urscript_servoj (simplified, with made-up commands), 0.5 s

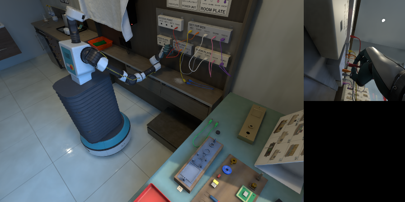R joints 42 21 62 -114 -69 115, 610 -498 1002, 36 -93 8, -19 2 98, 0, tips 18 35 106, 19 54 108, 7 45 63, -10 43 56, -22 41 51. Torso joints 203. Base. Camera -471 -1239 1643, 52 51 -68, 65 -76 -7
servoj([0.7268, 0.3747, 1.0852, -1.9933, -1.2067, 2.0058])
rq_move(255)
set_thumb([0.018, 0.035, 0.106])
set_index([0.019, 0.054, 0.108])
set_middle([0.007, 0.045, 0.063])
set_ring([-0.010, 0.043, 0.056])
set_little([-0.022, 0.041, 0.051])
set_torso([0.203])
set_base([0.000, 0.000, 0.0000])

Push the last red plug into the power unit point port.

servoj([0.7574, 0.3692, 1.0386, -2.0076, -1.1921, 2.0219])
set_thumb([0.019, 0.049, 0.099])
set_index([0.022, 0.039, 0.098])
set_base([0.000, 0.000, 0.0002])
